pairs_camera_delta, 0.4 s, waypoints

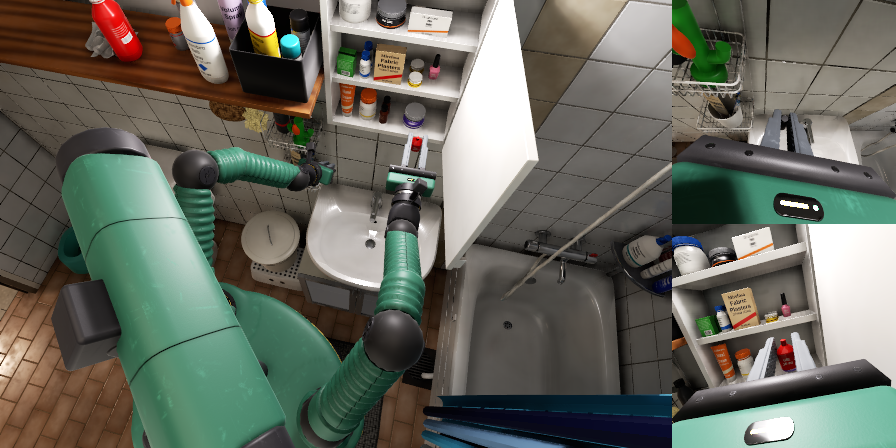R 205 -211 959, 22 -90 37, 97 19 -12, 25. L -24 -197 1295, 33 -27 91, 90 39 -21, 12. Base. Camera 2321, -2 -42 -91

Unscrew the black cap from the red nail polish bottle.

R: position x=+15 y=-90 z=-24 rotation rx=+0.1 ry=+2.2 rz=+4.4 grip=-25 | L: position x=+21 y=-13 z=+100 rotation rx=+0.4 ry=+0.2 rz=-0.2 grip=-12 | base forward=+0 left=+0 turn_left=+0.0
